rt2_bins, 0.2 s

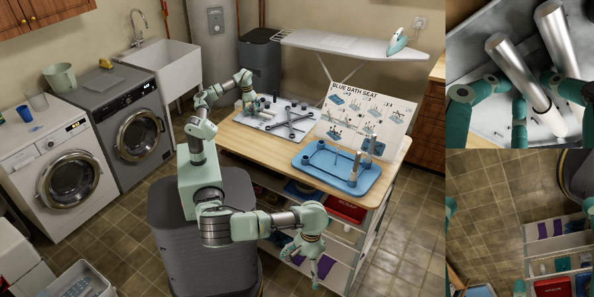R 334 -455 963, 0 0 -100, 0 100 0, 142, tips 0 -82 147, 71 41 147, -71 41 147. L 376 625 864, 15 -15 -98, 70 71 0, 32, tips 0 34 147, 17 -9 146, -16 -10 147. Base. Camera 68 -1017 1952, 5 78 -63, 99 -13 -9

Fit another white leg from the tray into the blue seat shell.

0 128 128 128 128 128 128 0 128 128 128 128 128 128 128 128 128 128 128 128 128 128 128 197 128 128 128 128 128 128 128 128 128 128 128 128
